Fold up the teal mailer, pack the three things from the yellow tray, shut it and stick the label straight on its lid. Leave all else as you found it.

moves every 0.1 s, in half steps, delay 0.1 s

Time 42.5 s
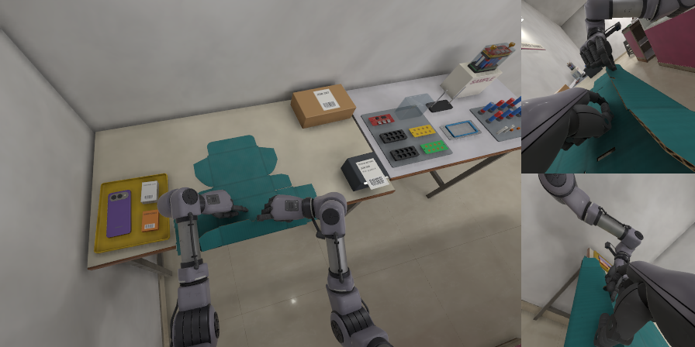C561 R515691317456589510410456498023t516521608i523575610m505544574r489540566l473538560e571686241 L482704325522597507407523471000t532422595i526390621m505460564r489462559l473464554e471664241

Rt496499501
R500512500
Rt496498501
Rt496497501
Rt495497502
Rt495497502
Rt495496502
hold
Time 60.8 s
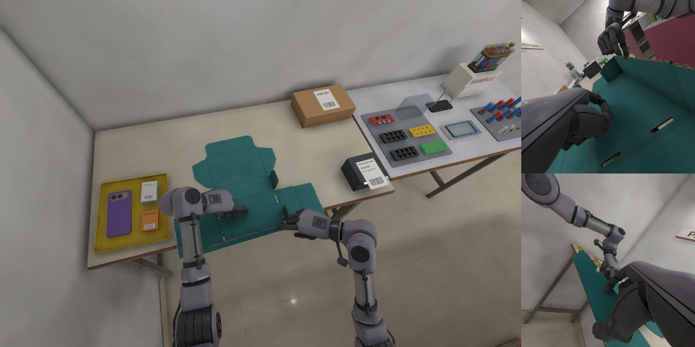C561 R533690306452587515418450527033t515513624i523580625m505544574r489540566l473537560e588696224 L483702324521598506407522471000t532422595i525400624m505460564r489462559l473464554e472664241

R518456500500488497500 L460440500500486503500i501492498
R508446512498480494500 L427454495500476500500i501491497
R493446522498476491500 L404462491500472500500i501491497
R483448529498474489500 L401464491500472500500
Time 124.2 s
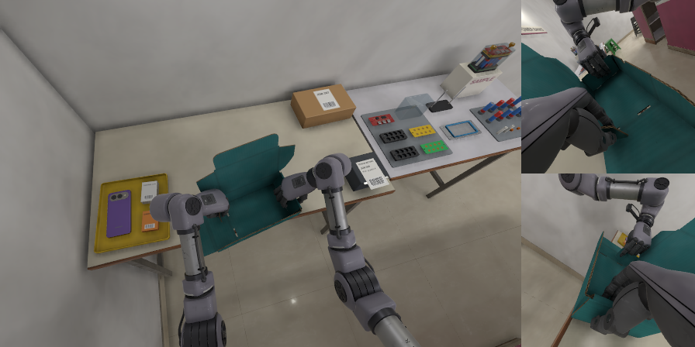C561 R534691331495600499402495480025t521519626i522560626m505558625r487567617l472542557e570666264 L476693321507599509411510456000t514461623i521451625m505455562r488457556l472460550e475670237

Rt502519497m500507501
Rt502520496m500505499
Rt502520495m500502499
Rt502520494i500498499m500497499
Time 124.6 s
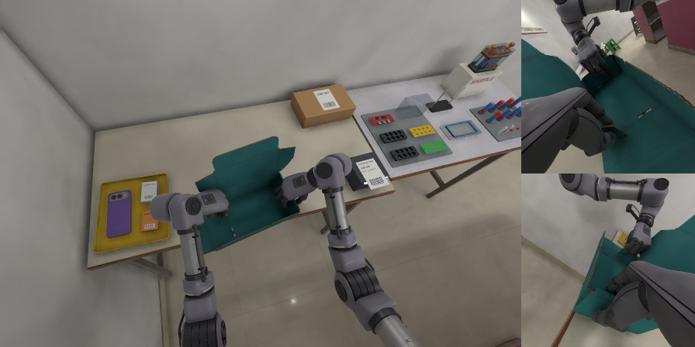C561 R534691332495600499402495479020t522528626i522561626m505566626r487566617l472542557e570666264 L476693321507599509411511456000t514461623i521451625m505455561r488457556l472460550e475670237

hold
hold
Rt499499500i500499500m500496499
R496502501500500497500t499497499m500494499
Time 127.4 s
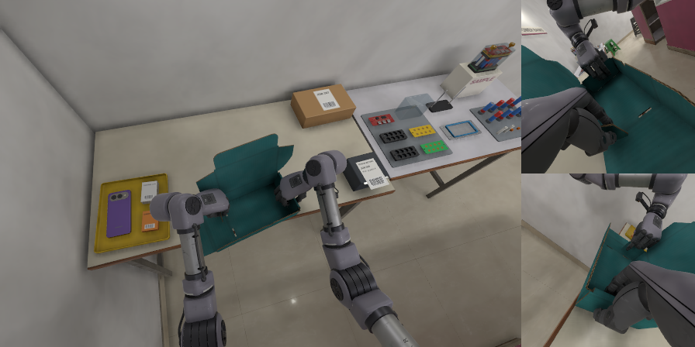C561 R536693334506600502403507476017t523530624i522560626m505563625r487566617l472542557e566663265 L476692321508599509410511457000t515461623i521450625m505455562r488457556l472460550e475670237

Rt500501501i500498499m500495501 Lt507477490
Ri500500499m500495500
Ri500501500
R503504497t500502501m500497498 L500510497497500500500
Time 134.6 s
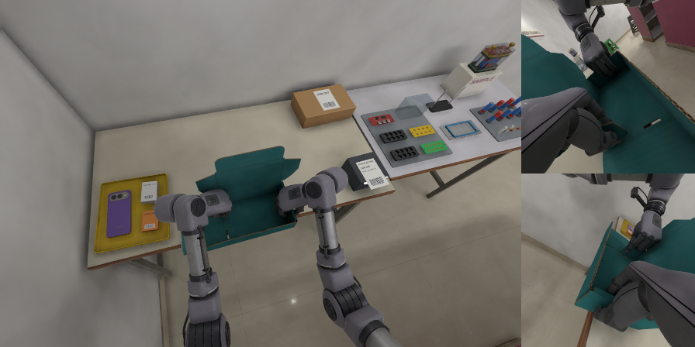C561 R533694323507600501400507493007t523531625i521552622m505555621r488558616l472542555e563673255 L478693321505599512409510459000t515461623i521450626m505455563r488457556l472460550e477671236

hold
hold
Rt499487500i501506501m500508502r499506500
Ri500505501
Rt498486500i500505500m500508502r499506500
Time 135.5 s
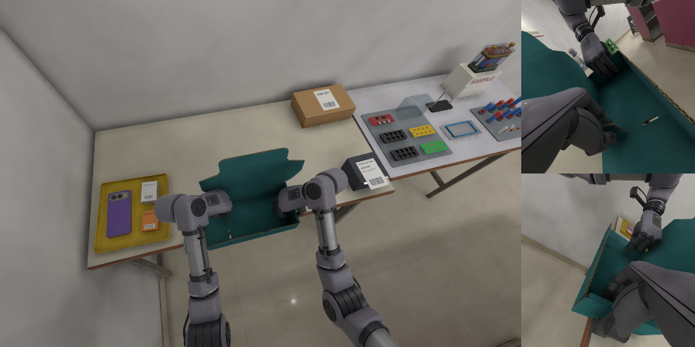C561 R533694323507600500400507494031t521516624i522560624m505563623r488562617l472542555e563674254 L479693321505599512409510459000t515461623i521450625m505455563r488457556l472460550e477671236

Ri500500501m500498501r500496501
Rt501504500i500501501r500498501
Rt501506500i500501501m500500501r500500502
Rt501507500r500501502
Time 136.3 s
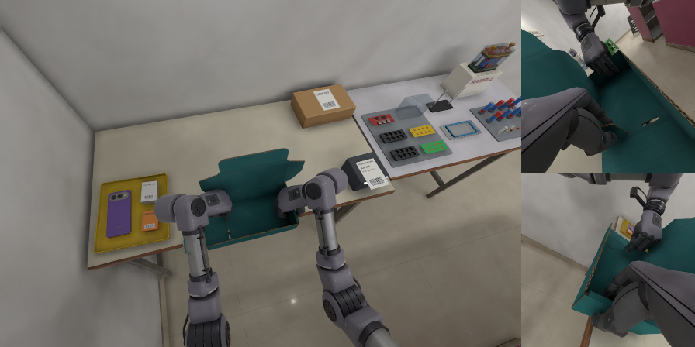C561 R533694323507600500400507494022t523522625i522559625m505560625r488560621l472542555e563674254 L478693321505599512409510459000t514461623i521450625m505455563r488457556l472460550e477671236

R497480500499504508500t493502500i501510501m500481461r501476462 Lt502492497i499507497
R496456501499508520500t491499499i501512501m500487457r500484449 Lt500501500i500499500
R499438501500510527500t493497498i501511500m500496469r500494457l500498502
R500428503502512533500t497503498i501510500m500500488 Lt501501500
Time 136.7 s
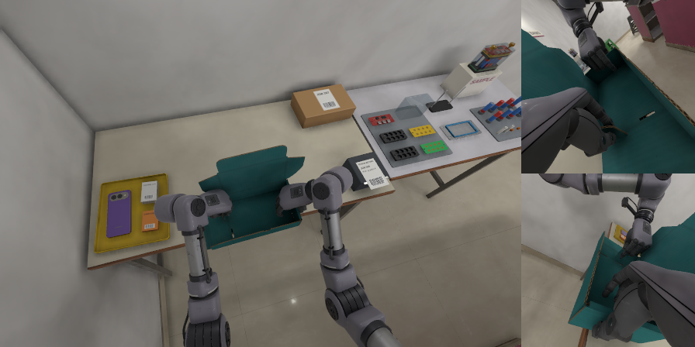C561 R532688322498600499400498497031t513511625i523571626m505543584r489541580l473539558e565674255 L478693321505599512409510459000t513462623i521449626m505455562r488457556l472460550e477671236

R515438508501512534500t501499499m500500495r500501492 Li500499500
R532454515501512534500t503497501m500501496r500499499 L500498500t500502500i500498500
R552468526502512536500t503498501r500499501 L503476497t501506500i501492499m500500502r500501502l500501502
R566482532502512536500 L505450493t501510501i501489500m500501506r500501505l500501504
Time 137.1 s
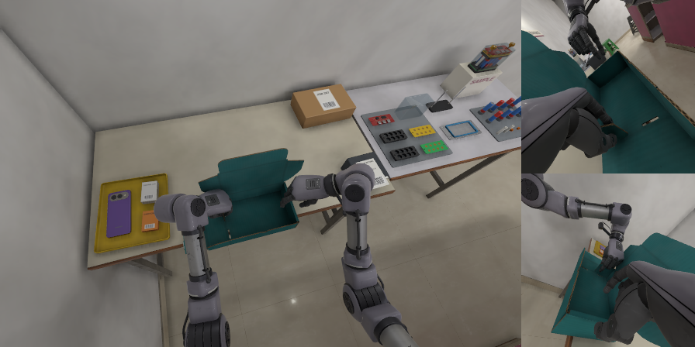C561 R535675325473596502404473506033t514513624i523579626m505543575r489541565l473537559e578676257 L478692321505599512409510459000t514464624i521447626m505455563r488457556l472460550e477671236

R568490538502510536500t501500500 L505434490501500499500r500501505l500501505
R561492542504508534500 L508436488503502497500t500504500m500500506r500501505l500501505
R551498548504506534500 L528456483512506495500t500499500m500500506r500501505l500501504
R542502554504504534500 L552484478523510490500r500501504l500501503
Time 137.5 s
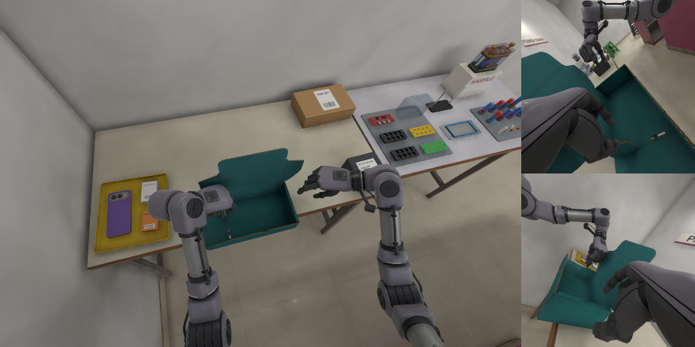C561 R548672334450586506414449511033t515513625i523579626m505544574r489540566l473537559e602675258 L480679319507599515409512460012t515473624i522436626m505456570r488458562l473462556e478669238

R538506558505504536500 L566510471529514488500r500501503l500500502
R530508561506502534500 L565524474529516488500m500500501
R513508569505502527500 L550540488522516489500l500500501
R494504578504502520500 L531554499515514492500
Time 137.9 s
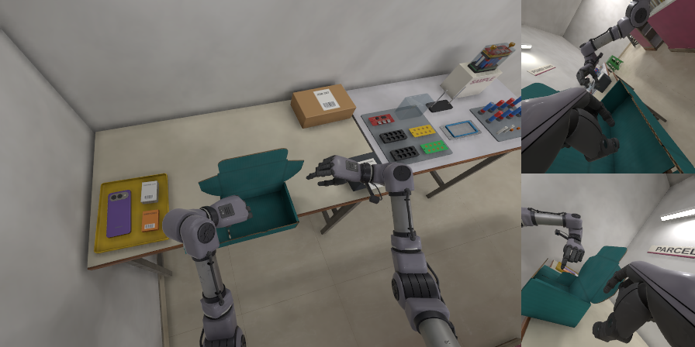C561 R555673347430570510430429510033t515513625i523579626m505544574r489540566l473537559e610668262 L495681314517593534407527474010t515471624i522436626m505456574r489460566l473462559e486677230

R480502568503500513500 L518558505507512496500
R475502554501500504500 L511554506503508497500
R481504530 L507546505500504500500
L501538504496502504500
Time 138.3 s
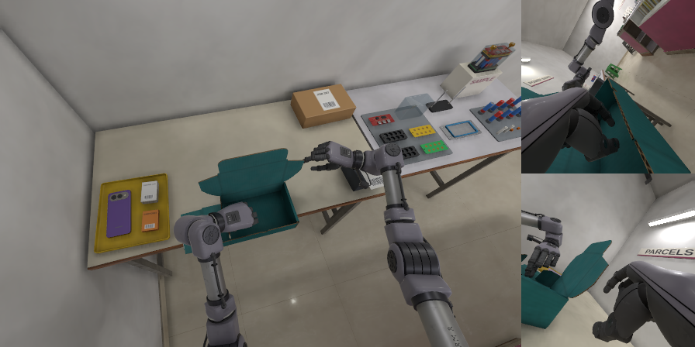C561 R550672361423563511437423509033t515513625i523579626m505544574r489540566l473537559e601649277 L499693316522590537406530483010t515471624i522436626m505456574r489460566l473462559e488681225

R500506500 L501532501493500504500
L501530501493498504500
L501528501494498502500t501502501
L506526500t501506502
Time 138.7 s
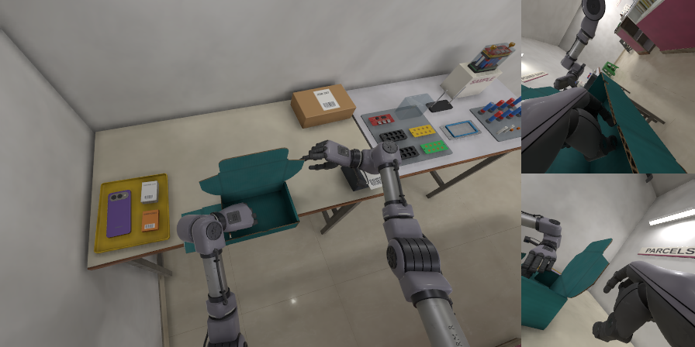C561 R549673362424564511437423509033t515513625i523579626m505544574r489540566l473537559e599645278 L498698317519592534405527481003t514465622i522436626m505456574r489460566l473462559e489680226

Lt502510503
Lt502512504
Lt502513504
Lt503514504
R504500499 Lt503515504
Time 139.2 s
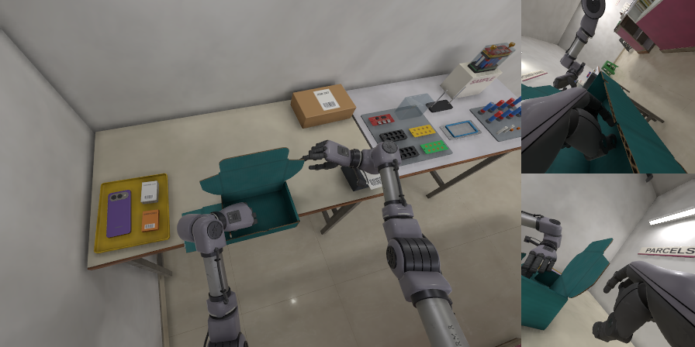C561 R549673362424564511436423509033t515513625i523579626m505544574r489540566l473537559e599645278 L498698317519592534405526481003t514464622i522436626m505456574r489460566l473462559e489680226

R507498499 Lt503517504
Lt503518504
Lt503519504
Lt503519504
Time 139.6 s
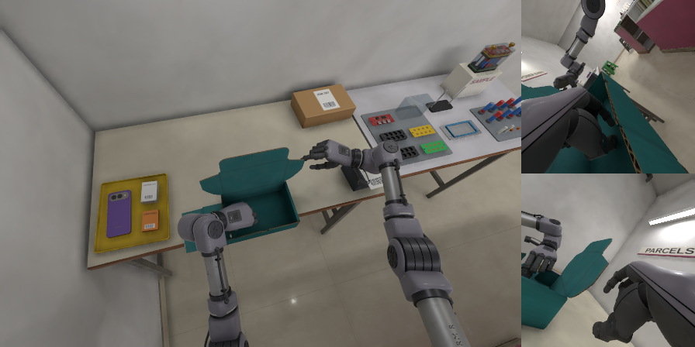C561 R550673362424564511436423509033t515513625i523579626m505544574r489540566l473537559e599645278 L498697317519592534405526481005t515466623i522436626m505456574r489460566l473462559e489680226

Lt503520504
R500502497 Lt502521503
R491502487500502500500
R480502472500504500500 Lt502522503
R486504454 Lt502522503
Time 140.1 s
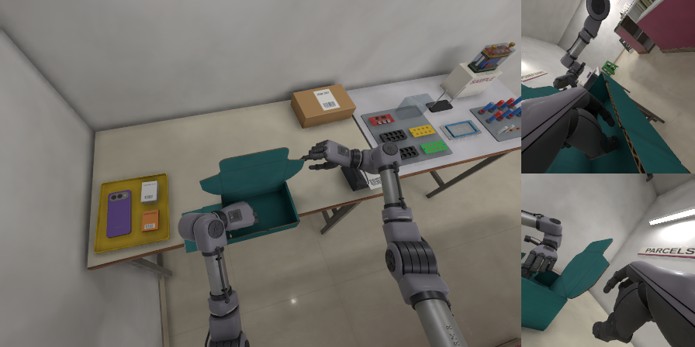C561 R549673360425564512436424510033t515513625i523579626m505544574r489540566l473537559e599649277 L499697317519592534405526481007t516468624i522436626m505456574r489460566l473462559e489680226

R502502442500504503500 Lt502523503
R511502437501506504500 L500530494
R504506432501510507500 Lt501524502
R490506437501512507500 Lt501524502
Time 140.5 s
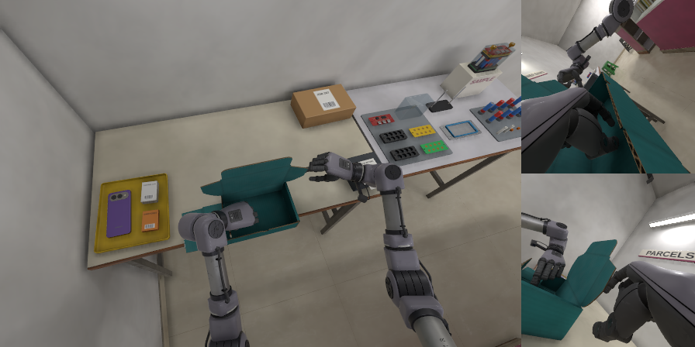C561 R549673349424563516438423512033t515513625i523578626m505544574r489540566l473537559e606669263 L499697317519592534405526481007t516468624i522436626m505456574r489460566l473462559e489680226

R472502442502510509500i500502500 Lt501525502
R459500454502514509500
R447498467501520507500i500504500 Lt501525502
R439496482501524504500
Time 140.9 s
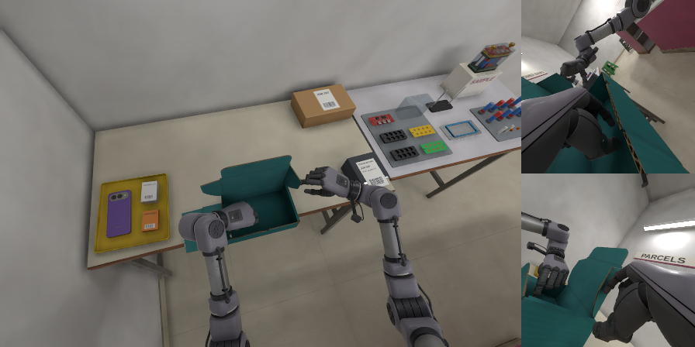C561 R543673338423559525444419518032t515513624i523577626m505544574r489540566l473537559e610681248 L499697317519592534405526481008t515469624i522436626m505456574r489460566l473462559e489680226

R435494496501530501500i500504500 Lt501525502
R440494510501530501500i500504500
R447498525501526501500i500505500 Lt502525502
R458502534501520499500
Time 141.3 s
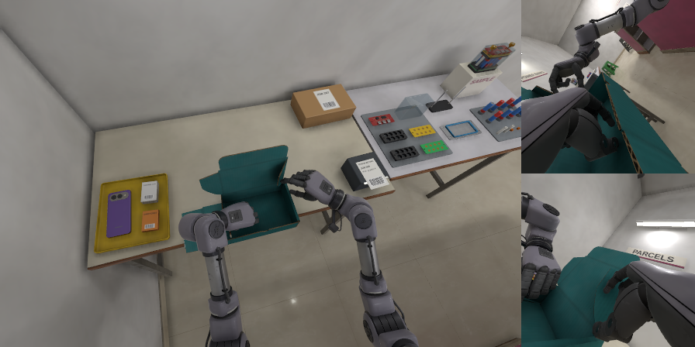C561 R530672339429557541451418529033t515513624i523578625m505544574r489540566l473537559e594689239 L499697317519592534405526481008t515469624i522436626m505456574r489460566l473462559e489680226

R465504536500514497500 Lt502526502
R476504527499510499500
R489502512500504500500
Lt502526502
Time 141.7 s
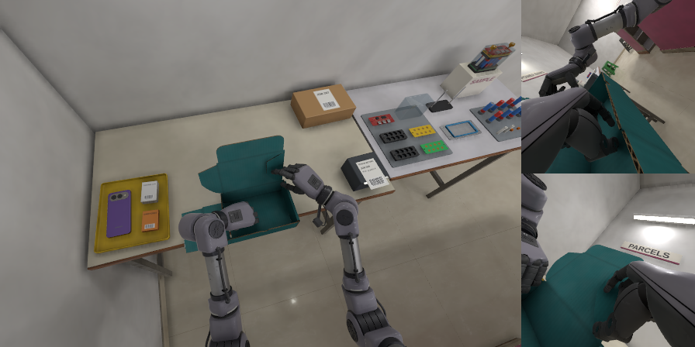C561 R524672346433558547453418534033t515513624i523580625m505544574r489540566l473537559e582688240 L499697317519592534405526481008t515469623i522436626m505456574r489460566l473462559e489680226

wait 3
Lt503526503
Ri500502500
hold
hold
R504502475499498499500t500502500i500499500 Lt503526502
R512504450499496499500t500505500i499495500
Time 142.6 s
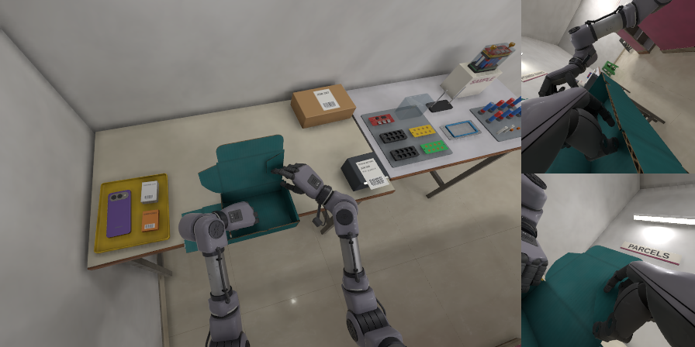C561 R524672346433557547453418533034t515513624i524580625m505544574r489540566l473537559e582688241 L499697317519592534405526481008t515470624i522436626m505456574r489460566l473462559e489680226

R517506432496494496500t500509500i499491500
R521506428495488491500t500511500i499489500
R524504431492482485500t500511500i499489500
R524502439490476480500t501503499i500496499
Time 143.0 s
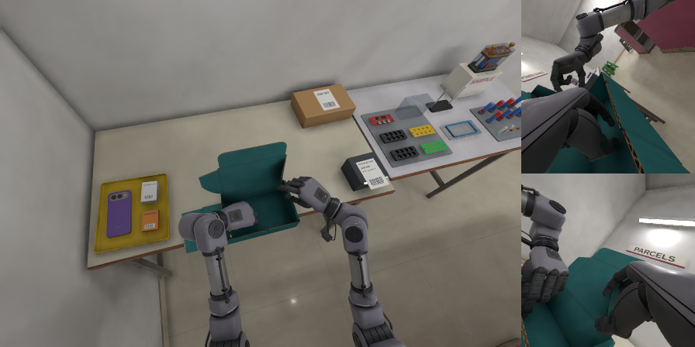C561 R529673332433562541447422532018t515523625i523570625m505544574r489540566l473537559e587693233 L499697317519592534405526481008t515469624i522436626m505456574r489460566l473462559e489680226

R514502453493472477500t501515496i499485496m500500497r500500498l500501498
R502504466500472479500t500501500i500499500m500499500r500499500l500500501 L496528493
R489506478506470479500t500502500i500498500m500500501r500500501l500500501 L496512493
R480510486510470478500t501513496i499488496m500500499r500500499l500500499 L496490493
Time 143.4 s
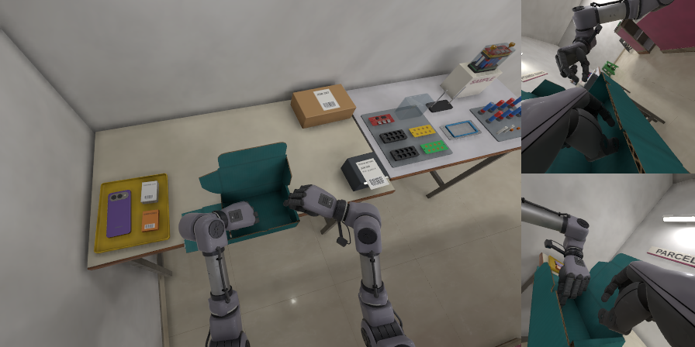C561 R531674322438573527429432521005t515532623i522561624m505543573r489540565l473538559e593692235 L499697317519592534405526481009t515470624i522436626m505456574r489460566l473462559e489680226

R474510491511472479500t500499501i500502501m500501500r500501500l500500501 L493464493499498496500
R471510494513472481500t500507498i499494498m500500499r500500499l500500499 L492440491500494494500t502511500
R470512497514472480500t499491503i501510503m500500501r500500501l500500501 L487422488499490493500t498486500
R475516498514474480500m500500501 L478420484495486491500t497479499
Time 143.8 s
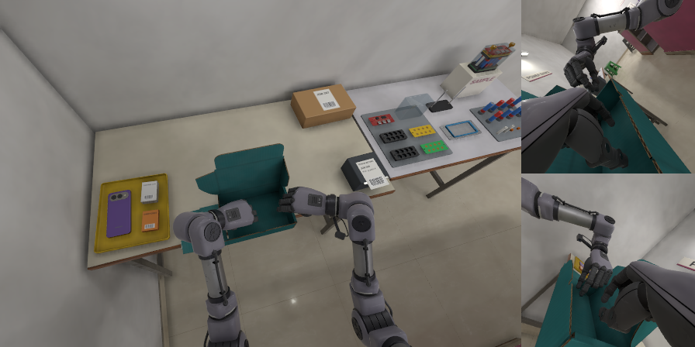C561 R525676320444580522418443498000t516537622i521556623m505544573r489540565l473538559e586688242 L498687315520592534407529478032t518494626i522436626m505456574r489460566l473462560e489679227

R475524498514478477500 L455436473485484492500t498481498
R476532500516480475500i500502501 L438458464478482493500
R476542500516482473500 L427472460475482496500t500496499
R480552502516486473500t500499500 L429478462473484497500
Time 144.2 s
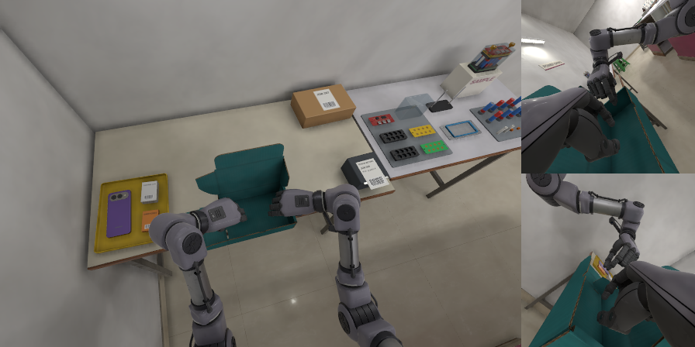C561 R520683320456587523411460477009t515530625i522564626m505544574r489540566l473538559e576684246 L487674308521594525412530462011t515472624i522436626m505456574r489460566l473462560e481679228

R484554503513490475500 L441484469477488499500
R490552504511492479500 L458488476483490499500
R496544504508496488500 L477494486490494498500
R498536504
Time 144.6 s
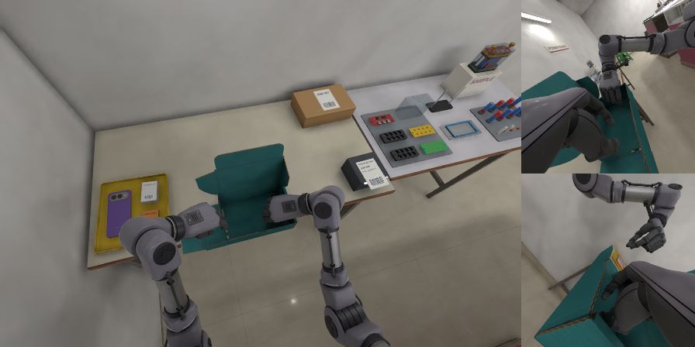C561 R518694321468590529408478467010t515529625i522564626m505544574r489540566l473538559e566682245 L476671302521597513417524450010t515472624i522436626m505456574r489460566l473462560e467679226

R500532503
R501530504
R499528501
Rt503493502
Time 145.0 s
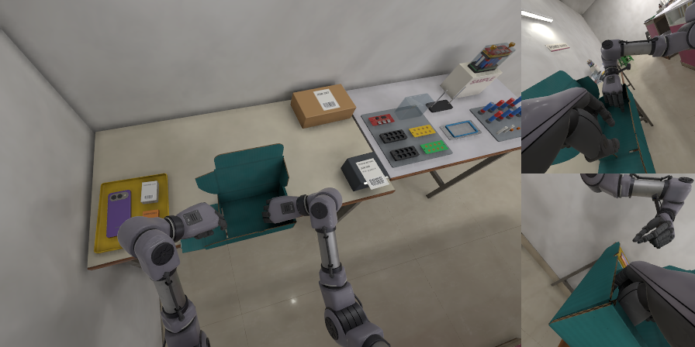C561 R518698323469590531408479467003t512536622i522564626m505544574r489540566l473538559e565683243 L476671302521597512417525450010t515472624i522436626m505456574r489460566l473462560e465678226

Rt505490503
Rt505489503
Rt506487504 L498502494t500501500i500498500
Rt507486504 L483508475500498500500t500505500i501494500
Rt508484504 L469518453501494499500t500508500i501491500
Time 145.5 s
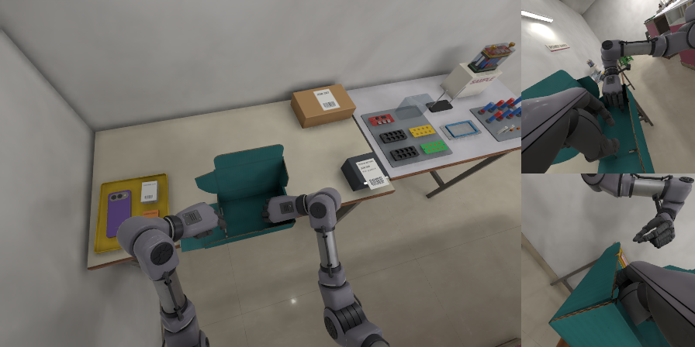C561 R518698323469590531408479467003t512536622i522564626m505544574r489540566l473538559e565683243 L475671302521597512417524450011t515472624i522436626m505456574r489460566l473462560e465679226

Rt508483504 L456526432501492499500t500510500i501490500
Rt509482504 L452534425501492499500t500511500i501490500
Rt509481504 L460546439501494499500
Rt509480503 L474560462501496499500
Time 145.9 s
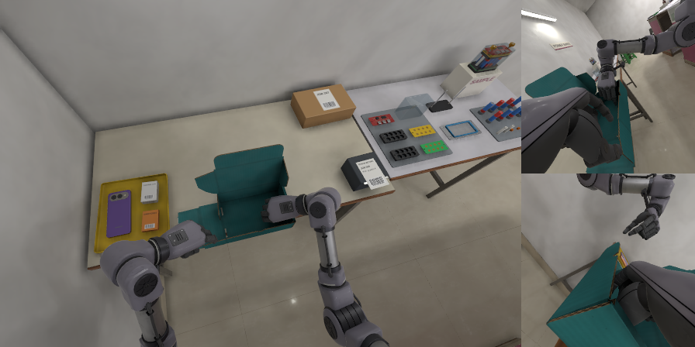C561 R517698323469590531408479467004t513535623i522564626m505544574r489540566l473538559e565683243 L467676289521597515420526446027t515482624i523424626m505456574r489460566l473462560e452685210

Rt510480503 L490570485
Rt510480503 L498570504
Rt511479503 L498546528500502500500
L496520546500504500500
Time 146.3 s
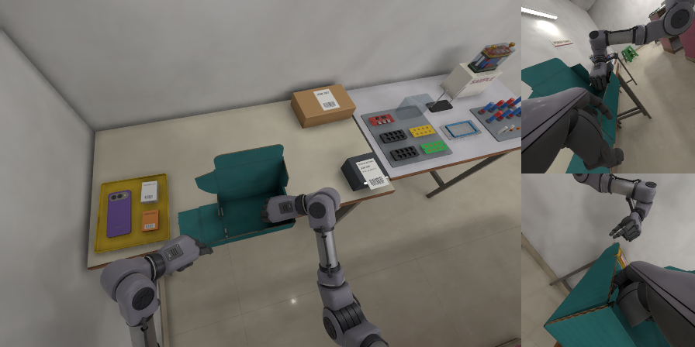C561 R517698323469590531408479467006t513533623i522564626m505544574r489540566l473538559e565683243 L463690286521596516421527445033t515487624i523421626m505456574r489460566l473462560e450689199

Rt511478503 L498504555500506500500
Rt511477503 L506500556500508500500
L521498554500508500500
Rt511476503 L534498547499508501500
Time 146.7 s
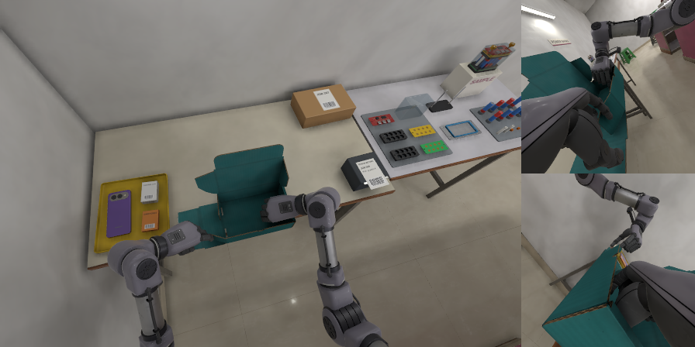C561 R517697323468590531408479467007t514532624i522564626m505544574r489540566l473538559e565682244 L462692298522596515418527449033t515487624i523421626m505456574r489460566l473462560e454685211

Rt511476502 L546498534500508503500
Rt510476502 L554500522501508501500i500498500
Rt510475502 L559502506500508500500
L563502493500508500500
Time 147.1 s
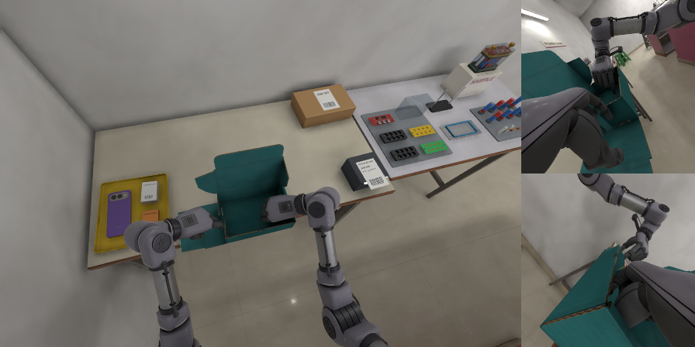C561 R516697323468590531408479467008t515531624i522564626m505544574r489540566l473538559e565682244 L471691307522596514415526454033t515487624i523422626m505456574r489460566l473462560e464681222

Rt510475502 L558504478500508500500
L549506470500506500500i500498500
Rt510474502 L528504478
L513504488
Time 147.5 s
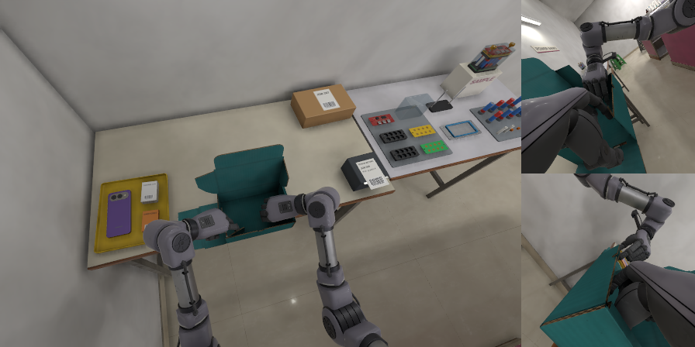C561 R516697323468590531408479467008t515531624i522564626m505544574r489540566l473538559e565682244 L482692305523596513413526459034t515487624i523421626m505456574r489460566l473462560e474683222

Rt510473502 L506502492
hold
L506504492
L506500492
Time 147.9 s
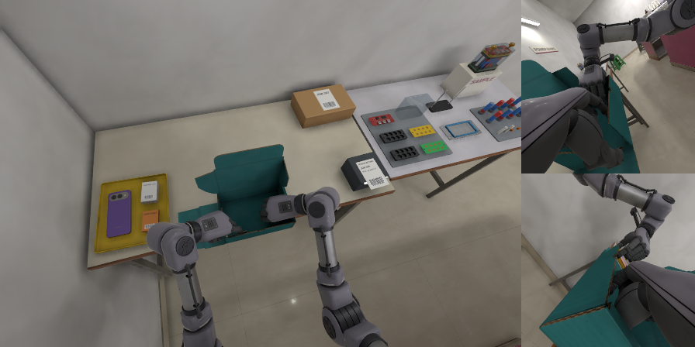C561 R516697323468589531408479467008t515530624i522564626m505544574r489540566l473538559e565682244 L483692304523597513412526459034t515487624i524420626m505456574r489460566l473462560e475684221

L502482493
L496460498499498499500i500500499
Rt510473502 L492448499500496500500i500501499
L492450497501494499500
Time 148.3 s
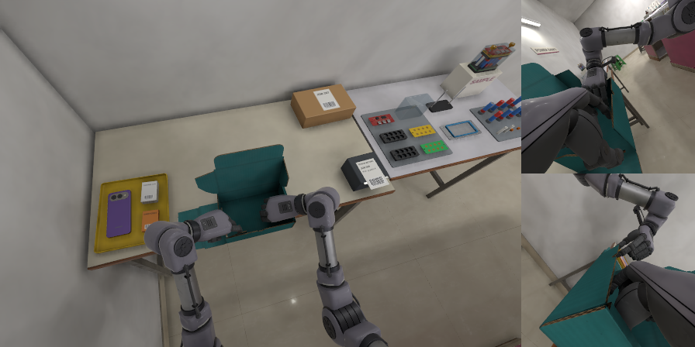C561 R516697323468589531408479467009t515530624i522564626m505544574r489540566l473538559e565682244 L483687304523596513413526459034t515487624i524420625m505456574r489460566l473462560e474683223

L483458481503490492500
L471468464507484486500i500500501
L466484450508482482500
Rt509474502 L464494444508480479500
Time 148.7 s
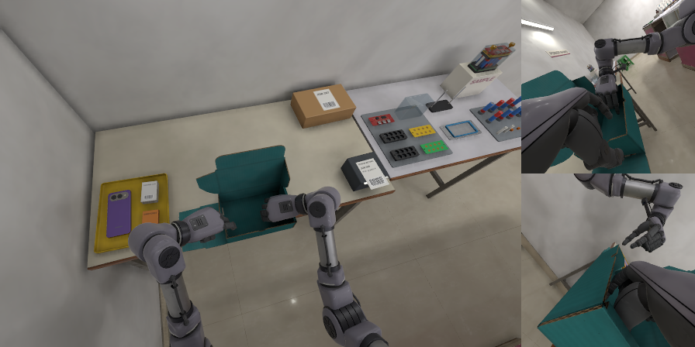C561 R517697323468590531408479467010t516529624i522564626m505544574r489540566l473538559e565682244 L479677301526595518418532453034t515487624i523420625m505456574r489460566l473462560e467683220

Rt508475502 L469498447507482481500
L476500455507484483500
Rt509477502 L489500472505490490500
Rt509478501 L498502486
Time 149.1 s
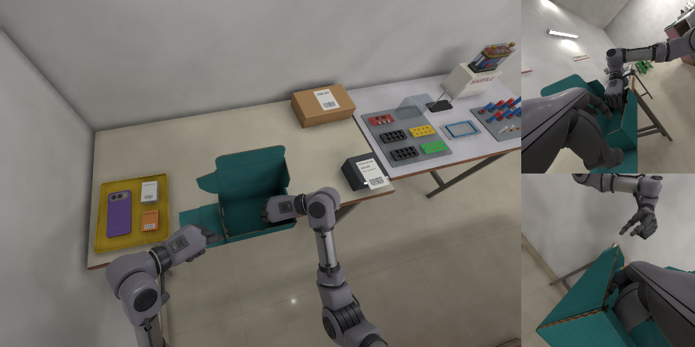C561 R516697323469590531408479467012t515527625i522564626m505544574r489540566l473538559e564682244 L472675291535589528430545445034t515487624i523420626m505456574r489460566l473462560e451688201

hold
Rt509479501
hold
Rt508479502
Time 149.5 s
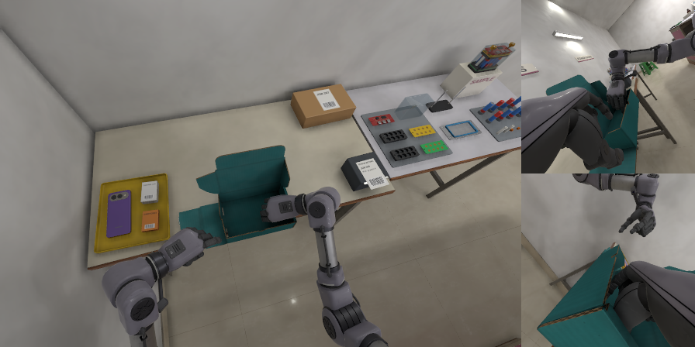C561 R517697323469590531408480467011t515528624i522564626m505544574r489540566l473538559e564682244 L471675290536588529432547444034t515487624i523420626m505456574r489460566l473462560e449689198

hold
Rt508480502 L503504495
hold
Rt508481502 L503502495
R508530491494500500500
Rt508481502
L492510491506500495500
Rt508482503 L473526481518498487500
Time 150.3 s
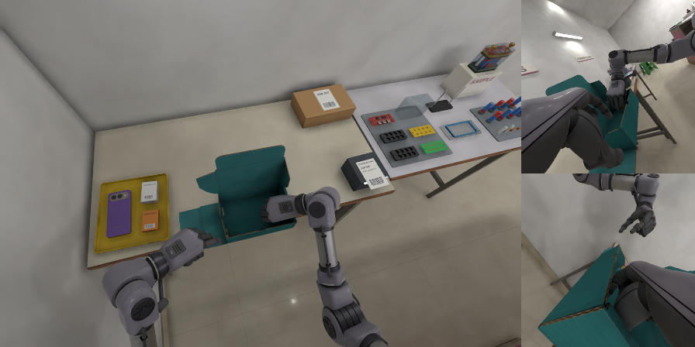C561 R517697323469590531408480467010t515529624i522564626m505544574r489540566l473538559e564682244 L471675290536588529431547444034t515487624i523420626m505456574r489460566l473462560e449689198

L458540473524496482500
Rt508481503 L455544473527494479500
L455544476528494480500
Rt509482502 L455544476528494480500
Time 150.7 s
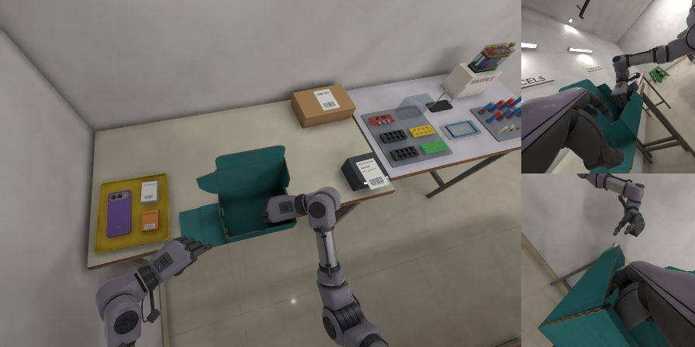C561 R517697323469590531408480466010t515529624i522564626m505544574r489540566l473538559e565682244 L464681287545577544439563452034t515487624i523420626m505456574r489460566l473462560e435685179

Rt509482502 L453544474527494479500
Rt509482502 L453544474527494479500
Rt509483502 L455548476527492479500
L458554476524490479500
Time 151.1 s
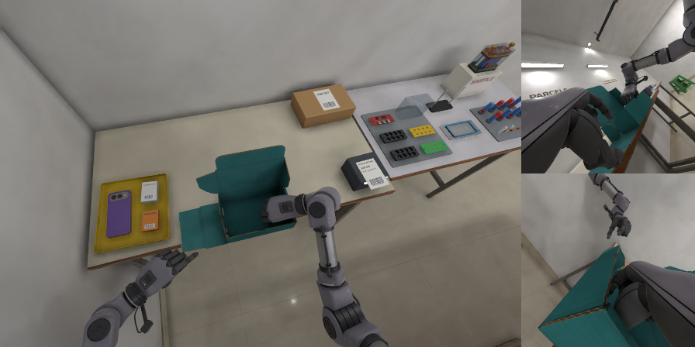C561 R517697323469590531408480466010t515529624i522564626m505544574r489540566l473538559e564682244 L453690283553559561452580464034t515487624i523420626m505456574r489460566l473462560e425678167

L466562479514488482500
L482570486496488490500
L496572493483488493500
L502564496480488496500
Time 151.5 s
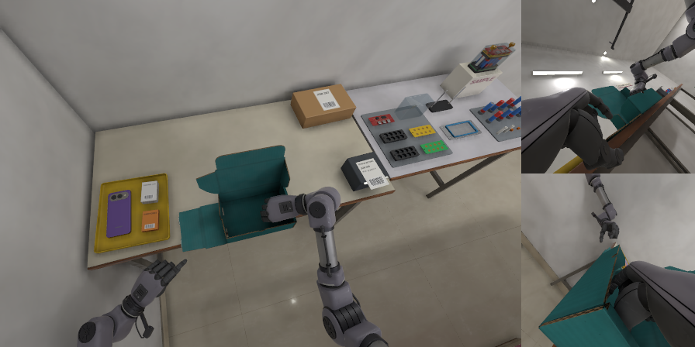C561 R517697323469590531408480467009t515529624i522564626m505544574r489540566l473538559e564682244 L445703280553546571465588468034t515487624i523420626m505456574r489460566l473462560e428680165

L504544507483490499500
Rt509483502 L505518527
L505502541
Rt510483502 L504500544
